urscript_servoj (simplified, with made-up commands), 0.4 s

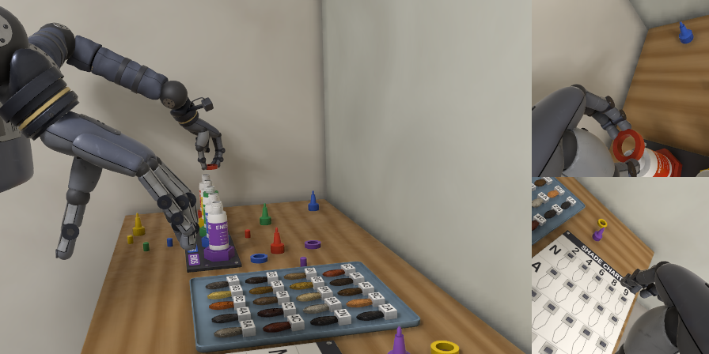R joints 88 93 -84 136 -105 60 -150, 405 -315 238, 0 0 -100, 96 30 0, 96, tips 15 -12 123, 21 106 124, 4 106 125, -13 107 122, -28 104 102. L joints 41 112 -68 105 59 -44 74, 352 664 163, 0 0 -100, -58 -82 0, 30, tips 15 -23 125, 24 -68 125, 6 -67 125, -10 -42 56, -22 -42 51. Torso joints 765. Base. Camera 573 -849 395, -5 98 -18, 100 4 -5
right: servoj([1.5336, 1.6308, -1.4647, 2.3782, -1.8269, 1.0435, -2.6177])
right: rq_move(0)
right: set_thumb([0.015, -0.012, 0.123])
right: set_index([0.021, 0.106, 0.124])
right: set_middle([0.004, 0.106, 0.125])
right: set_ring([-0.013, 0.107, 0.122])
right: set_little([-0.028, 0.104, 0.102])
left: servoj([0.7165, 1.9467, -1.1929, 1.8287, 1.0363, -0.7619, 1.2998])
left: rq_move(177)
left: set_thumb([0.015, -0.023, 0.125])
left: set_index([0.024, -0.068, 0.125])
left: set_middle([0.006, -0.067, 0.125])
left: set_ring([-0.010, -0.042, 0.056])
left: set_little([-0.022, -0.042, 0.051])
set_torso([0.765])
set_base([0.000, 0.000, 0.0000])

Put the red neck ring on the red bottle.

right: servoj([1.5340, 1.6321, -1.4643, 2.3794, -1.8270, 1.0434, -2.6176])
left: servoj([0.7161, 1.9814, -1.2372, 1.8439, 1.0287, -0.7239, 1.3320])
left: rq_move(218)
left: set_thumb([0.016, -0.033, 0.123])
left: set_index([0.023, -0.062, 0.124])
left: set_middle([0.006, -0.063, 0.123])
left: set_ring([-0.011, -0.043, 0.056])
